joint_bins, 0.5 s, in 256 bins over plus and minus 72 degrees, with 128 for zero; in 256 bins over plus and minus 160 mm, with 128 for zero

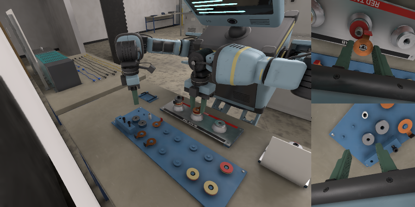R joints 133 37 -92 87 -79 97 -98, 561 -212 1002, -1 -1 -100, 52 86 -1, 48. L joints 133 16 -92 109 103 -88 93, 401 4 963, -1 0 -100, 0 100 0, 37. Torso joints 372. Base. Camera 882 293 1347, -55 -64 -54, -72 69 -7

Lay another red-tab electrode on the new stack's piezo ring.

128 128 128 128 128 128 128 112 128 124 128 132 128 129 134 75 128 128 128 128
